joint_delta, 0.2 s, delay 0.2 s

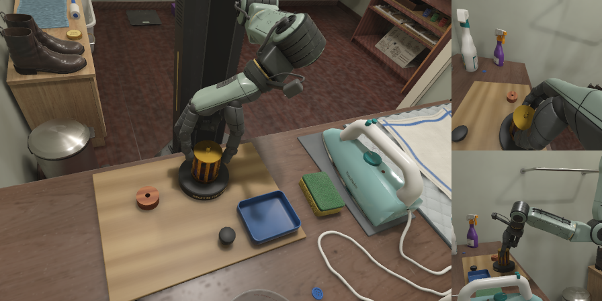R joints 26 1 110 -40 -96 97, 423 -322 101, 28 -20 -94, -59 -81 0, 52, tips 19 19 149, 31 90 151, 8 91 151, -13 49 79. Torso joints 776. Camera 727 -541 532, -50 44 -74, 51 85 15

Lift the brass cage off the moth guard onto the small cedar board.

R499502507500493495485t501510498i499495499m500494498r500500496
